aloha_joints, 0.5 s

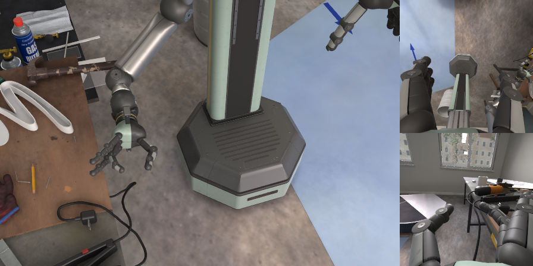R joints -10 3 54 79 -51 22 76, 476 -522 858, 99 -9 7, -10 -99 14, 49, tips 0 -34 145, 23 100 131, 0 33 147, -23 102 130. L joints 133 -4 -122 73 -71 51 -107, 560 -22 1216, 0 0 -100, 0 -100 0, 126, tips 0 76 145, 23 -74 147, 0 -74 147, -23 -74 147. Torso joints 797. Camera 1165 -572 1834, -59 19 -78, 31 95 0
[2.318, -0.064, -2.129, 1.273, -1.239, 0.884, -1.871, 1.00, 0.000, 0.076, 0.145, 0.023, -0.074, 0.147, 0.000, -0.074, 0.147, -0.023, -0.074, 0.147, -0.181, 0.045, 0.942, 1.373, -0.891, 0.382, 1.332, 0.39, 0.000, -0.034, 0.145, 0.023, 0.100, 0.131, 0.000, 0.033, 0.147, -0.023, 0.102, 0.130, 0.797]

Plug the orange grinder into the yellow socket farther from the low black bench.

[2.319, -0.060, -2.127, 1.277, -1.239, 0.882, -1.871, 1.00, 0.000, 0.076, 0.145, 0.023, -0.074, 0.147, 0.000, -0.074, 0.147, -0.023, -0.074, 0.147, -0.134, 0.367, 0.912, 1.401, -0.940, -0.185, 1.683, 0.40, 0.000, -0.034, 0.145, 0.023, 0.104, 0.127, 0.000, 0.033, 0.147, -0.023, 0.102, 0.130, 0.797]
